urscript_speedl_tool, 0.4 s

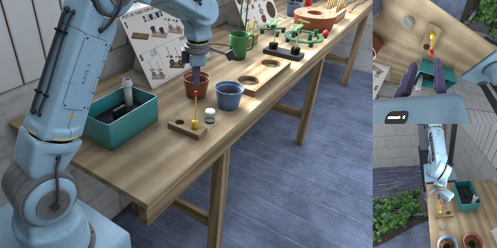R 32 433 885, -1 100 0, 7 0 -100, 36. Base. Camera 626, 0 55 84, 100 -1 0

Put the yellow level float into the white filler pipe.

speedl(in_tool([0.002, -0.001, 0.083, -0.01, 0.01, 0.00]), a=5)
rq_move(172)
set_base([0.000, 0.000, 0.000])
